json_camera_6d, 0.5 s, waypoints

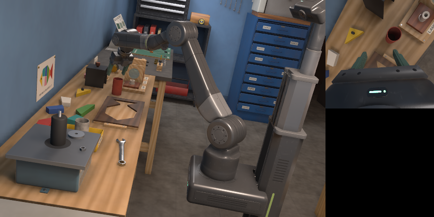R -242 -186 1866, -37 71 60, 80 -8 60, 77. Base. Camera 648, 16 -93 -34
{"arm": {"position": [-0.242, -0.186, 1.866], "rotation": [-0.470, -0.701, 0.536, 0.799, -0.080, 0.596], "gripper": 0.077}, "base": [0.000, 0.000, 0.000]}

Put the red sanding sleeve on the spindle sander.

{"arm": {"position": [-0.233, -0.206, 1.963], "rotation": [-0.355, -0.716, 0.601, 0.876, -0.031, 0.482], "gripper": 0.077}, "base": [0.000, 0.000, 0.000]}
